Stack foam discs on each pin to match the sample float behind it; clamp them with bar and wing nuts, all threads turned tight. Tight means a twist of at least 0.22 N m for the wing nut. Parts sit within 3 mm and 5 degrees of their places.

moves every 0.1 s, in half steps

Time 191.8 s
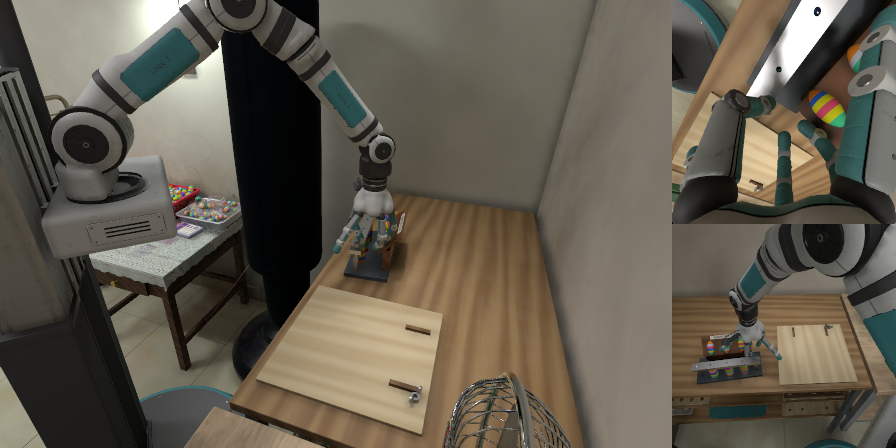C527 R525624465500600500584500445039t500470648i611464631m516521647r485522646l388463629e456490444

R502498460i502499498
R485498462t500505498
R470498472
R462498485i502500498
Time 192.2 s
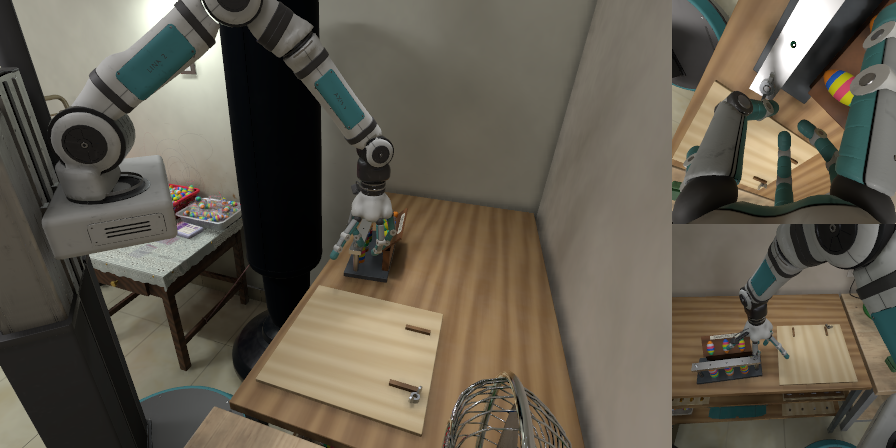C527 R522624459500600500583500445035t500477645i613463629m516521647r485522646l388463629e455488440

R460500500
R463500517
R476500531t500496502i502499498
R491500537t500494502
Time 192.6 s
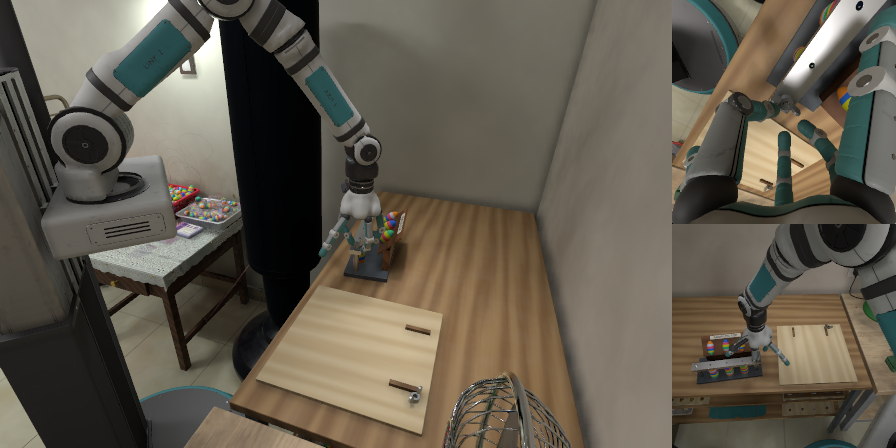C527 R516624463500600500584500445034t500478645i611464631m516521647r485522646l388463629e452485442

R507500535t500494503
R522500529t500494502i501500499
R536498515
R538498499
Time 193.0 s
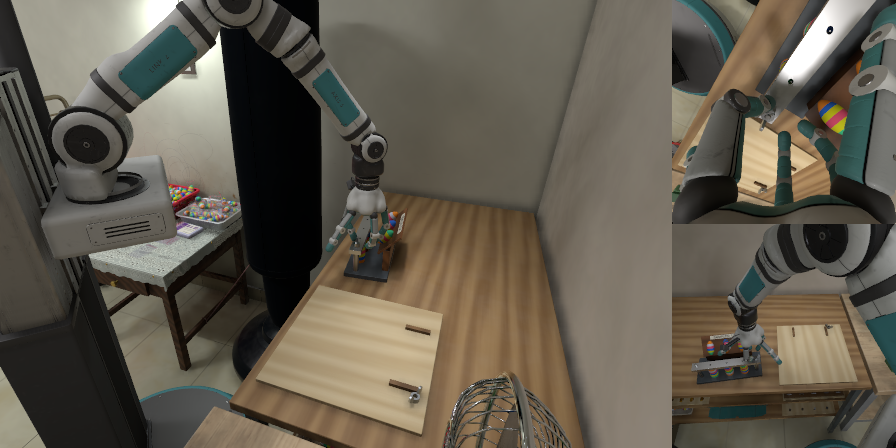C527 R522625468500600500584500445040t500469648i612464630m516521647r485522646l388463629e454488445

R535498483t500501500
R524498469t500503499i502499498
R509498461t500505499
R493498461t500506498
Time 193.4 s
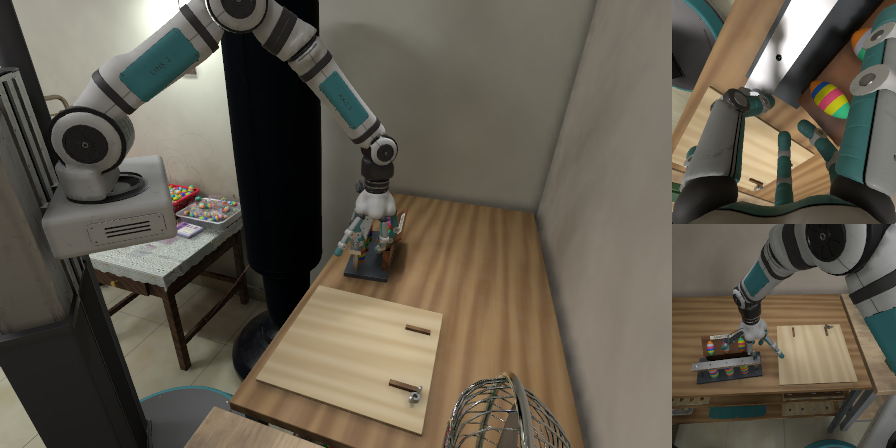C527 R526625462500600500584500445039t500470648i613464629m516521647r485522646l388463629e456490442

R477498464t500507498i501500499
R463500475
R458500494
R460500511
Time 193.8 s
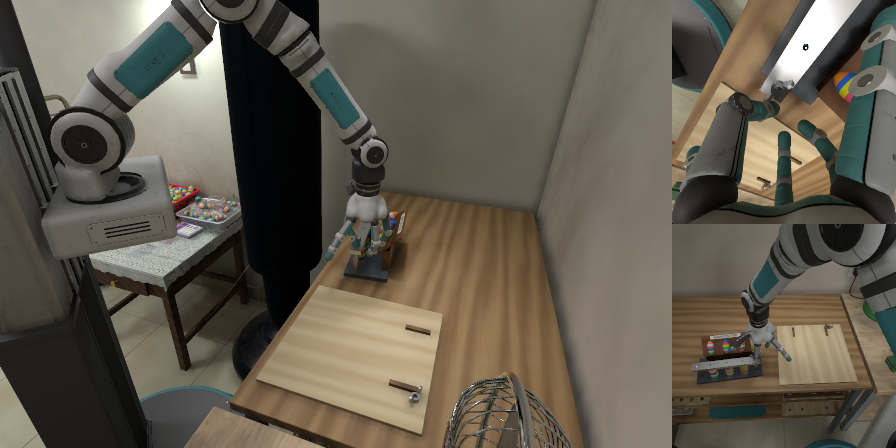C527 R519624459500600500583500445034t500478645i612464631m516521647r485522646l388463629e454486440

R470500526t500497501i502499498
R483500534t500495502
R499500536t500494502
R515500534t500494502i500500499
